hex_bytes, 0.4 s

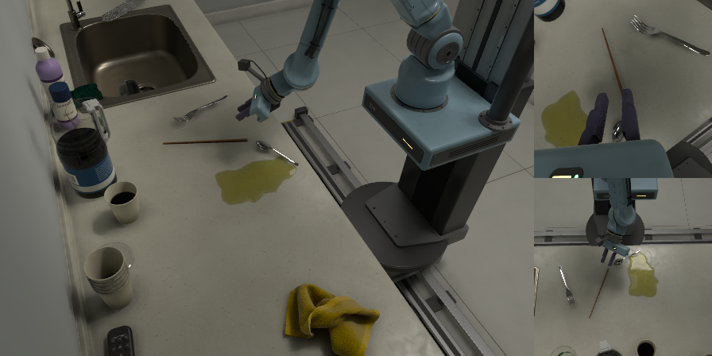R -62 741 958, -75 65 8, 10 0 99, 21. Camera 840, 0 72 69, 100 0 0

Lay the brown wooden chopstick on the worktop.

8177A2B239628E970CBB8
